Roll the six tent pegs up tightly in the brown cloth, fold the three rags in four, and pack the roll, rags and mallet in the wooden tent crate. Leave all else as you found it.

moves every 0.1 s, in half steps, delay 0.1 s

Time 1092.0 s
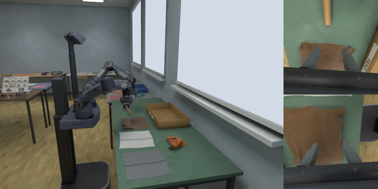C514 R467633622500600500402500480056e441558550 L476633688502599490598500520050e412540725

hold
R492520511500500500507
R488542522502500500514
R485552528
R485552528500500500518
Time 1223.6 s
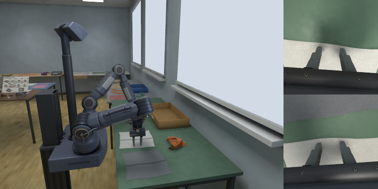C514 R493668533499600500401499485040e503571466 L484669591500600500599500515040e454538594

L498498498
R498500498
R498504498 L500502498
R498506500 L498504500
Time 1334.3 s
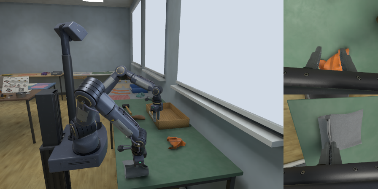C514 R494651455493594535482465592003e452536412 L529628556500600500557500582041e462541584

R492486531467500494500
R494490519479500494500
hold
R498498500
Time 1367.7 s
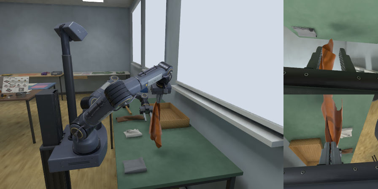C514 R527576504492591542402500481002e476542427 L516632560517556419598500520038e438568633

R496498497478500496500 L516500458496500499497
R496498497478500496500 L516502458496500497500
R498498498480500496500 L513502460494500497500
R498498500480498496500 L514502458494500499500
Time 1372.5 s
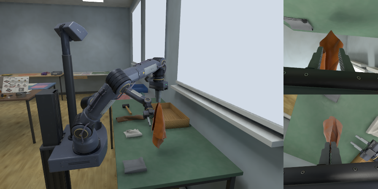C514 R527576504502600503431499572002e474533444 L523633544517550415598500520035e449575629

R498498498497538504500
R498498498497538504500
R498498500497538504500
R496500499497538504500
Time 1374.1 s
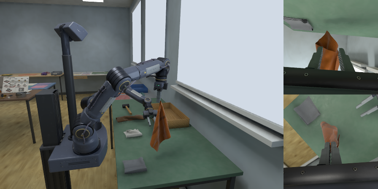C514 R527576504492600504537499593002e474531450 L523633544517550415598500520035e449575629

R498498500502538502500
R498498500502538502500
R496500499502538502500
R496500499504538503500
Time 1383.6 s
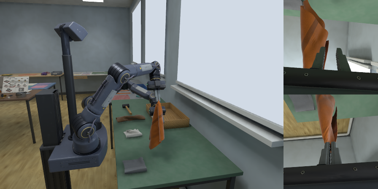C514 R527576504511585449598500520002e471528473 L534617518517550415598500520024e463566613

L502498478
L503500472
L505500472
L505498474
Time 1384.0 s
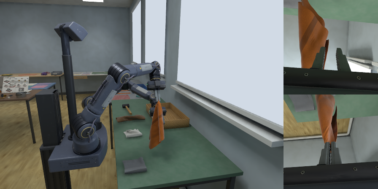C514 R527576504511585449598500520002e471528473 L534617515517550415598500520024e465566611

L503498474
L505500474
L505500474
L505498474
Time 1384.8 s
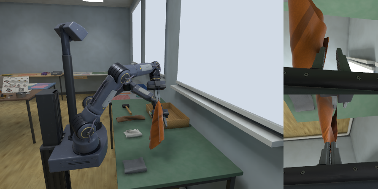C514 R527576504511585449598500520002e471528473 L537618504517550415598500520024e470567603

L502506476
L502508476
L502508476
L502508476
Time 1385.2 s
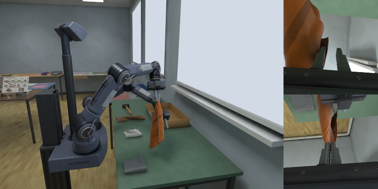C514 R527576504511585449598500520002e471528473 L538619499517550415598500520024e473568600

L502506478
L501504486
hold
hold
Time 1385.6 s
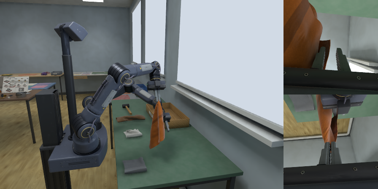C514 R527576504511585449598500520002e471528473 L539621494517550415598500520024e475569597

L498498500
hold
hold
hold
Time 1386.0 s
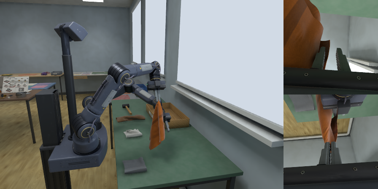C514 R527576504511585449598500520002e471528473 L539621494517550415598500520024e475569596

hold
hold
hold
hold
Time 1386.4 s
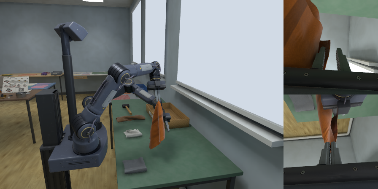C514 R527576504511585449598500520002e471528473 L539621494517550415598500520024e475569596

hold
hold
hold
L496506499500500500497
L496512499500500500495
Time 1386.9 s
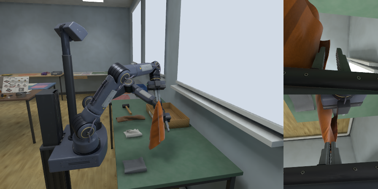C514 R527576504511585449598500520002e471528473 L539621494517550415598500520024e475569596

L496516501
L496516501500500498497
L494516501
L494514499
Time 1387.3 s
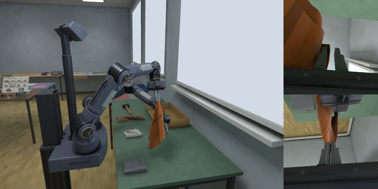C514 R527576504511585449598500520002e471528473 L539624495517550415598500520016e475571597

L496508499
hold
hold
hold
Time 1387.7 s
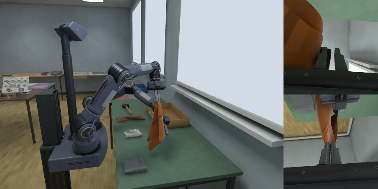C514 R527576504511585449598500520002e471528473 L538626495517550415598499520016e475573597

L498498500502500500493
hold
hold
L498500500500500500495
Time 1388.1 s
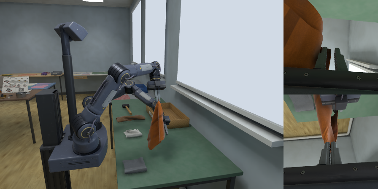C514 R527576504511585449598500520002e471528473 L538626495517550415598499520012e475572597

L498500500500500500497
L496498499500500500497
hold
L498498500
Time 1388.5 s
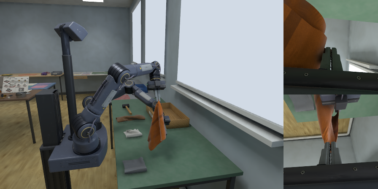C514 R527576504511585449598500520002e471528473 L538626495517550415598500520002e475572597

hold
hold
hold
hold
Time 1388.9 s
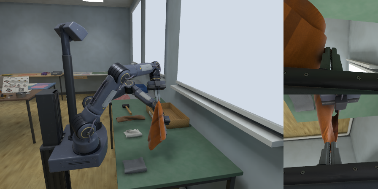C514 R527576504511585449598500520002e471528473 L538626495517550415598500520002e475572597

hold
hold
hold
hold
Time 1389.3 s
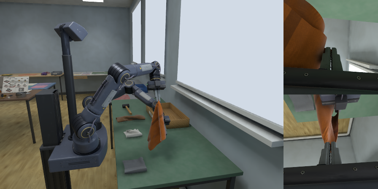C514 R527576504511585449598500520002e471528473 L538626495517550415598500520002e475572597

hold
hold
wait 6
R499498492500486500500 L497496508
R501498484500472500500 L495494517
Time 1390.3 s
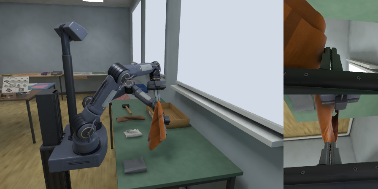C514 R527576504511585449598500521002e471528473 L538626495517550415598500520002e475572597

R502496480502466500500 L494492521502498500500
R502496480502464500500 L494490521
R502496480500464500500 L496492522502500500500
R501498482500466500500 L494494519
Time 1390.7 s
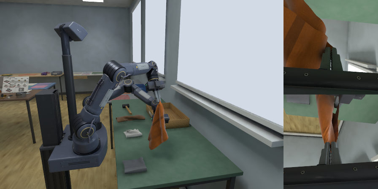C514 R528575500523585454589500545002e467525466 L537625499518551416598500521002e473570600

R501498484500464500500 L496492522502500500500
R501496484500464500500 L494492521
R501496482500466500500 L494492521502500500500
R501496482500466500500 L494492521502500500500
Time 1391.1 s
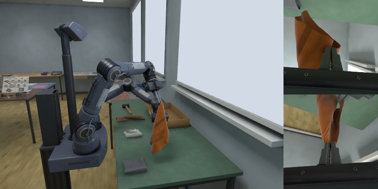C514 R529575496534585461575500567002e462522458 L537624504517552416598500520002e471569602

R501496484500464500500 L496492520502500500500
R499496484500464500500 L494492519504500501500
R500500478500466500500 L493488515506500501500
R501502474500466500500 L492484511508500501500
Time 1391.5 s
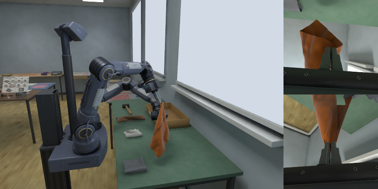C514 R529575493543585471555501583002e455520450 L536622508517554418598500520002e469566604

R503502472502464500500 L491484506508500501500
R503502472502464500500 L489484504510500502500
R501504472500464500500 L491484504510500502500
R501504472500464500500 L491482506508500501500
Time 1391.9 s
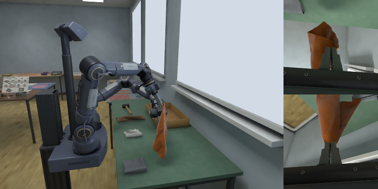C514 R530576487549586484532500595002e447518442 L534619510517560421598500520002e467561603

R501502474500466500500 L491484506508500501500
R501502474500466500500 L491484506510500502500
R501504474500464500500 L491482506510500502500
R501504472500464500500 L491482506508500501500
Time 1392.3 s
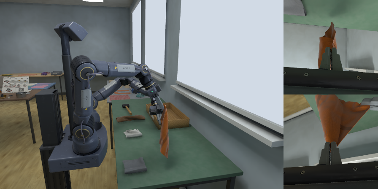C514 R531577481552586497506500600002e438518438 L533615511516565425598500521002e465555601

R501502472500464500500 L491484506508500501500
R499504473500466500500 L491484506508500501500
R499508473500464500500 L490482500510502502500
R499510473498464500500 L491482494510500502500
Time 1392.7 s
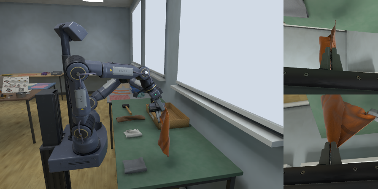C514 R531578475550586510480500598002e432517436 L531612512515569429598500520002e462550599

R501512472498464498500 L490484490510500502500
R501514472500464500500 L490484490508500501500
R499514471500464500500 L490482490508500501500
R501512472500464500500 L489482492508500501500
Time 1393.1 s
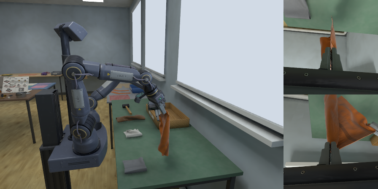C514 R532581469546586523455500590002e430517435 L530609510514574434598500520002e461545595

R499512473500464500500 L489482492510500502500
R499512473500464498500 L489484492510500502500
R499514471498464498500 L490484490508500501500
R499514471498464500500 L490482490508500501500
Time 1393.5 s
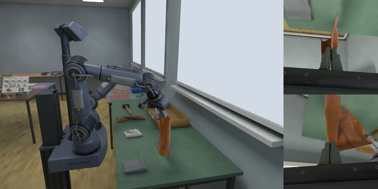C514 R532584463539585535434500575002e432518435 L528605508513579439598500520002e460541590

R497514473500464500500 L489482492510500502500
R497512471500464500500 L489484492510500502500
R499514473500464500500 L490488488508500501500
R498516477500464500500 L490492486508500501500
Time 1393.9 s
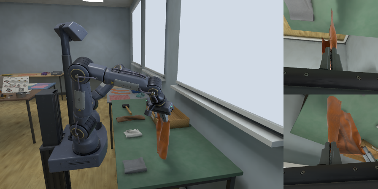C514 R533587457529585543417500555002e438519434 L526602506512583445598500520002e458538586

R500516480498466500500 L492494486510500502500
R498516479498466500500 L490492486508500501500
R498516479500464500500 L490492486508500501500
R498516479500464500500 L490492488508500501500
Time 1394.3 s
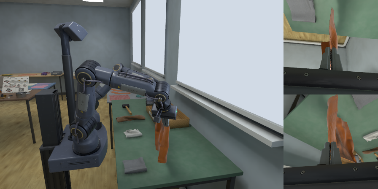C514 R533591452516586549405500532002e446522431 L525601503511586450598500520002e459536581

R498516479500466500500 L490492488510500502500
R498516477500464500500 L490492486510500502500
R498516477500464500500 L490494486508500501500
R498516477500466500500 L490494488508500501500
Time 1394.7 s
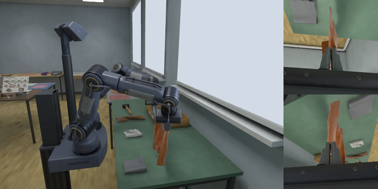C514 R533595447503585552400500506002e454527428 L523600499509589456598500520002e459535576

R498514477500466500500 L490492488508500501500
R498514477498468498500e534528482 L490492488508500501500
R497508485498480500500 L493494495506500501500
hold
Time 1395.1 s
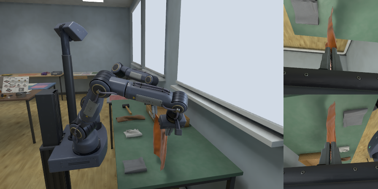C514 R533598442491585551402500482002e462532425 L522599496508592461598500520002e459534571

L497498506
hold
R498498500500500498500
hold
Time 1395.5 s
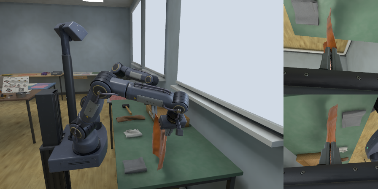C514 R533598442490585551402500481002e463533425 L522598496508592462598500520002e459534571

hold
hold
hold
hold
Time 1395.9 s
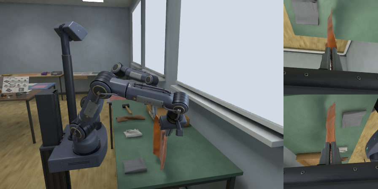C514 R533598442490585552402500480002e463533425 L522598496508592462598500520002e459534571

hold
hold
hold
hold
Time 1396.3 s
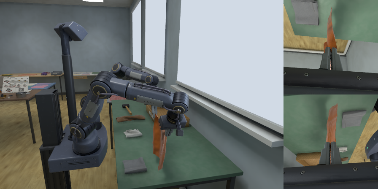C514 R533598442490585552402500480002e463533425 L522598496508592462598500520002e459534571

hold
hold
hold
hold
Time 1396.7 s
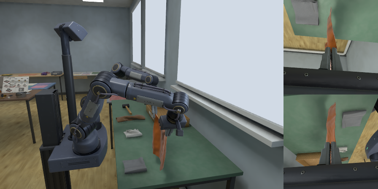C514 R533598442490585552402500480002e463533425 L522598496508592462598500520002e459534571

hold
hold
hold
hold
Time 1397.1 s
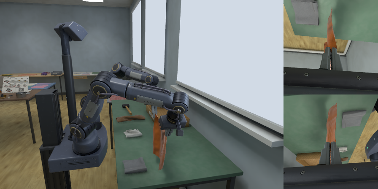C514 R533598442490585552402500480002e463533425 L522598496508592462598500520002e459534571

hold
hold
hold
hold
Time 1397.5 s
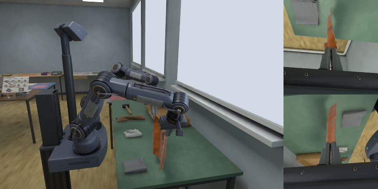C514 R533598442490585552402500480002e463533425 L522598496508592462598500520002e459534571

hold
R494500499490502498500 L493500503506500501500
R490502498480500496500 L491502502512500502500
R488502500478500496500 L489504502514500503500
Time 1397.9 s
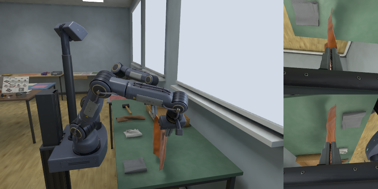C514 R533599442491587548402500480002e462532425 L521599496507593464598500520002e459534570

R489502502478500496500 L487504502516500503500
R488504500478500496500 L489504502516500503500
R488502500479500494500 L490502498516500503500
R487502502479500494500 L488502498514500503500
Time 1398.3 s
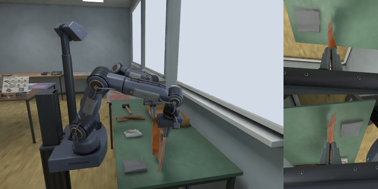C514 R531600442493594534402500480002e458529428 L520600496505597475598500520002e459534564

R489502502478500496500 L488504498514500503500
R489502502478500496500 L488504500516500503500
R488502500478500496500 L490504500516500503500
R487502502479500494500 L488502498516500503500
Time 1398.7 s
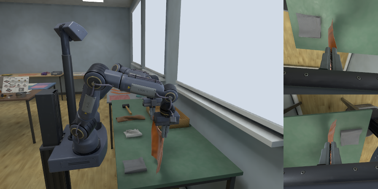C514 R529601442496598518402500480002e455525431 L518601495503599486598500520002e460535559

R487502502481500494500 L488502498514502503500
R487502502478500496500 L488502500514502503500
R490500500480500496500 L490502500514500503500
R494500501488498498500 L494500501
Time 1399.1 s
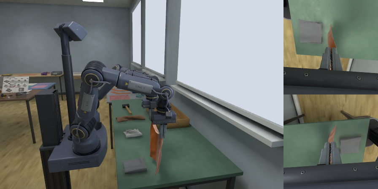C514 R527602442500600503402500480002e451523433 L516602495501600497598500519002e460536553

L496500501504500501500
hold
hold
hold
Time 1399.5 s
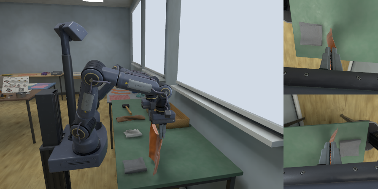C514 R526602441500600500402500479002e451523434 L516602495500600500598500520002e461537550

hold
R495496503
R495496505 L497498504
hold
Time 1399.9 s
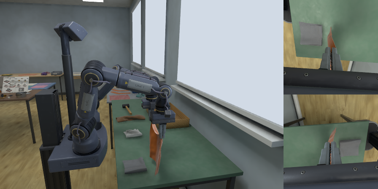C514 R526602441500600500402500479002e451523434 L516602495500600500598500520002e461537550

hold
hold
hold
hold
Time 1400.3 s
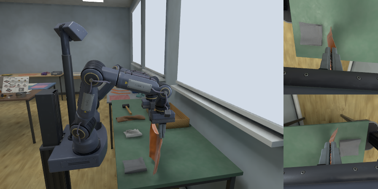C514 R526602442500600500402500479002e450522434 L516602495500600500598500520002e461536551

L495500503
hold
hold
L498498502
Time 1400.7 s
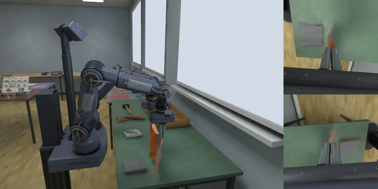C514 R526602442500600500402500479002e450522434 L515602495500600500598500520002e460536551

hold
L498498502
hold
hold
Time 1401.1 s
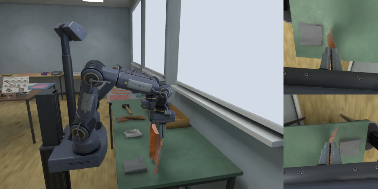C514 R526602442500600500402500479002e450522434 L516602495500600500598500520002e460536551

hold
hold
hold
hold
hold
